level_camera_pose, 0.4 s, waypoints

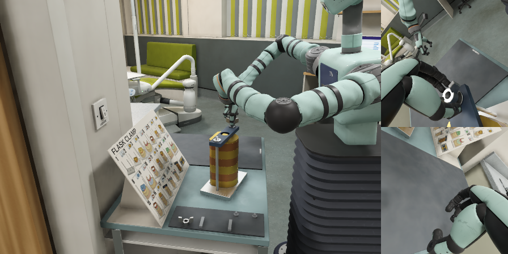R 192 516 1487, 0 100 0, -82 0 -57, 21, tips 13 16 91, 14 63 91, 6 36 63. L 148 396 1101, 2 100 0, -21 1 -98, 31, tips 13 -17 104, 18 -61 105, 4 -60 105. Base. Camera 1396, -1 35 94, 100 4 0
R548629622500600500418500443021t500500500i500500500m500500500 L537599525502600500479501402031t500500500i500500500m500500500 B500500500

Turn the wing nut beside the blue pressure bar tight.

R548629622500600500418500443022t500499499 L537597526501600500479500402048t500507500i500492500m500491500
